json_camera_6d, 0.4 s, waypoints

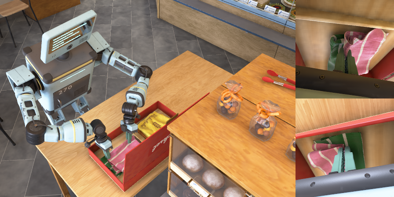R -228 330 1650, 19 85 50, -64 -28 72, 4. L -114 253 1726, -4 93 35, 64 30 -71, 3. Base. Camera 1433, -2 -72 -69
{"right": {"position": [-0.228, 0.330, 1.650], "rotation": [-0.744, 0.454, -0.491, -0.641, -0.275, 0.717], "gripper": 0.004}, "left": {"position": [-0.114, 0.253, 1.726], "rotation": [0.768, -0.196, 0.609, 0.639, 0.297, -0.710], "gripper": 0.003}, "base": [0.000, 0.000, 0.000]}

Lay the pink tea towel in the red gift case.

{"right": {"position": [-0.232, 0.329, 1.648], "rotation": [-0.744, 0.455, -0.489, -0.640, -0.278, 0.716], "gripper": 0.019}, "left": {"position": [-0.117, 0.252, 1.725], "rotation": [0.767, -0.196, 0.611, 0.640, 0.297, -0.708], "gripper": 0.014}, "base": [0.000, 0.000, 0.000]}
